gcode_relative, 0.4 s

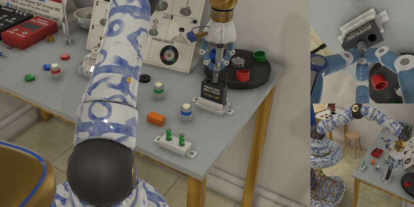R 640 -58 919, -1 1 -100, 96 30 0, 9, tips 0 -12 146, 11 6 146, -12 7 146. Base. Camera -333 -242 1507, 75 29 -59, 35 -94 -1

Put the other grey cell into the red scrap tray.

G91 G1 X-17.2 Y44.1 Z38.6 A0.6 B-7.0 C0.0 S0.0
